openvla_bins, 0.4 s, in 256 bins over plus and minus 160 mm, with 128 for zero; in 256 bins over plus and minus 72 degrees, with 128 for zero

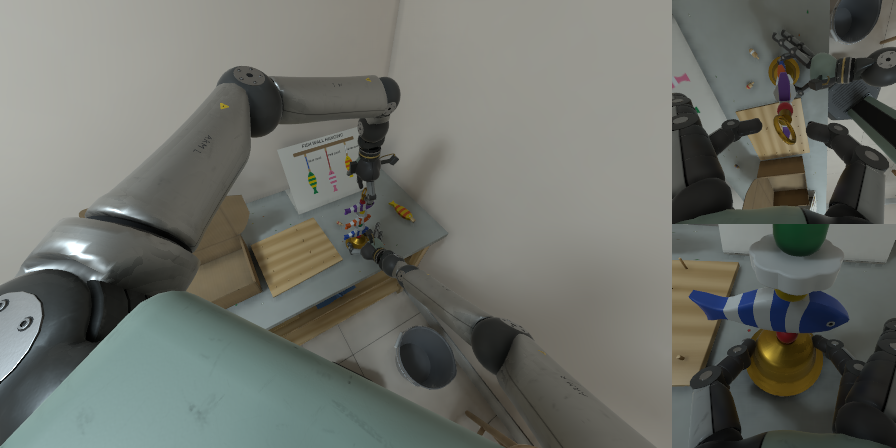R 94 67 938, -42 -30 86, 84 -48 24, 64, tips 0 -42 146, 23 103 128, 0 39 147, -23 103 128. L 91 -98 739, 0 62 78, 23 76 -61, 46, tips 0 33 129, 23 -101 131, 0 -31 131, -23 -102 129. Base. Head 23 52. Camera 808, 0 -62 -79

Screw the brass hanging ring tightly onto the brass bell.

128 128 128 128 128 128 99 128 128 128 128 128 128 128 128 128 128 128 128 128 128 128 128 128 128 63 128 121 128 128 128 128 128 134 128 128 128 128 128 128 128 128 128
